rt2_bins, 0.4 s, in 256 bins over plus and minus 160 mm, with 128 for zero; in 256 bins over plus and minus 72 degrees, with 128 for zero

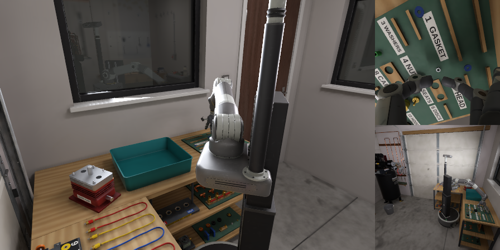R 212 -715 73, 0 0 -100, 38 -93 0, 18, tips 0 -22 158, 30 125 157, 0 19 160, -30 122 159. Base. Camera 9 858 753, 24 -90 -35, -97 -25 0

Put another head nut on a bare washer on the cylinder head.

0 128 127 128 129 128 129 225 128 128 128 128 128 128 128 128 128 128 128 128 128 128 128
